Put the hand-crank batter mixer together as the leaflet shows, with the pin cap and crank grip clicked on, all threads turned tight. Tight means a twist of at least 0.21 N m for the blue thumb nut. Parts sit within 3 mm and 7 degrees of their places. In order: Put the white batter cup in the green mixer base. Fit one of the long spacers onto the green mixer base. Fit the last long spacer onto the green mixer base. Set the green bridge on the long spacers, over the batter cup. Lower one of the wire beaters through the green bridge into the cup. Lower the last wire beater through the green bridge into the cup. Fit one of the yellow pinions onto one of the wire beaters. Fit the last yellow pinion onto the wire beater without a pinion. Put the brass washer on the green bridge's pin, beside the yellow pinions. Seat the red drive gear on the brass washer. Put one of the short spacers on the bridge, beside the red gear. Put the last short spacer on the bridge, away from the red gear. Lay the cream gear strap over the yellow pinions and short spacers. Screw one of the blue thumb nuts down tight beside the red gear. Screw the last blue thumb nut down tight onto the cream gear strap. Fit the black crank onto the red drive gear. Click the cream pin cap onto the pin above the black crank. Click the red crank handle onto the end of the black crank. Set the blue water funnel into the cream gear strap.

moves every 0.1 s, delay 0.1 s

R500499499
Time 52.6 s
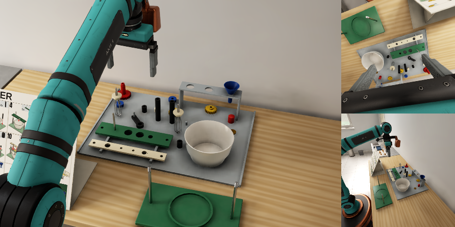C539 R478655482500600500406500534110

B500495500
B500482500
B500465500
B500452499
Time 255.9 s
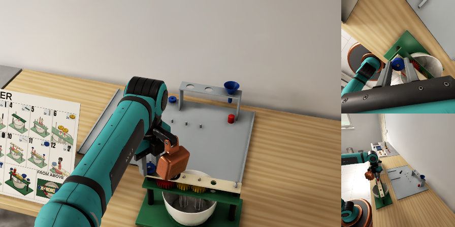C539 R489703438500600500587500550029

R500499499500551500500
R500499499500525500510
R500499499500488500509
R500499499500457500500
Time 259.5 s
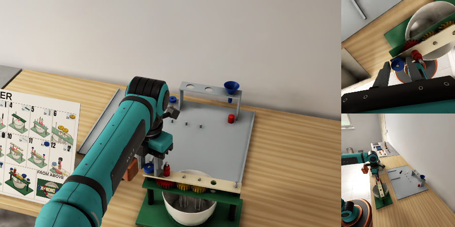C539 R489703438499600500585500447038

hold
hold
hold
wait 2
R500499499500522500500
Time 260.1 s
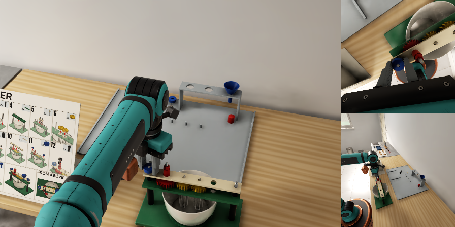C539 R489703438499600500585500447028

R500499499500544500500
R500499499500563500500
R500499499500569500500
R500499499500570500500
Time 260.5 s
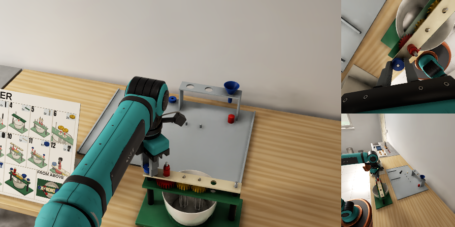C539 R489703438499600500552500415028

R500499499500570500500
R500499499500571500500
R500499499500571500500
R500499499500571500500
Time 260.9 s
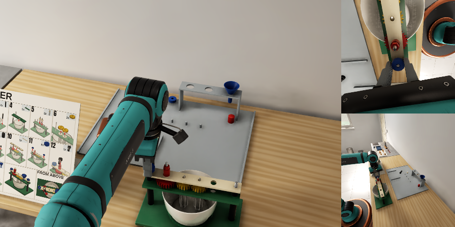C539 R489703438499600501476500403028

R501499498500571500500
R500499498500571500500
R500499498500571500500
R500499498500571500500
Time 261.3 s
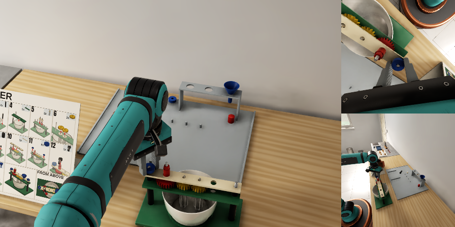C539 R489703438500600501409500458028

R500499498500571500500
R500499498500571500500
R500499498500569500500
R500499498500560500500
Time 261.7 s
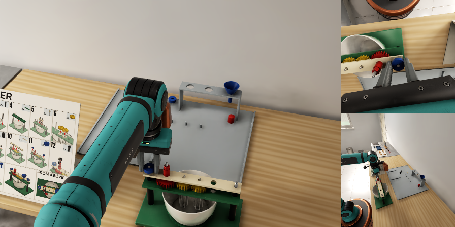C539 R489703438501600501406500535028

R500499498500550500500
R500499498500542500500
R500499498500537500500
R500499498500526500500
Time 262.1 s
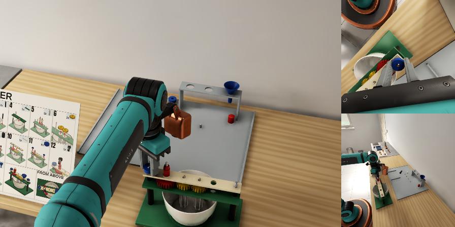C539 R489703438501600500437500578028

hold
hold
hold
hold
